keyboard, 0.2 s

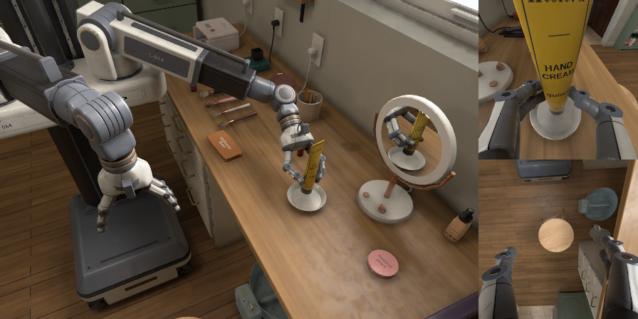R -215 552 419, 0 100 0, 91 0 41, 126, tips 0 -75 146, 12 74 147, -12 74 147. L 177 663 617, 25 48 -84, -96 -1 -29, 28, tips 0 22 145, 12 -21 146, -12 -24 146. Camera 1510, -1 69 72, 100 2 0

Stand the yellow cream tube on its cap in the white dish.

L> d1 f9 k3 l1 x15
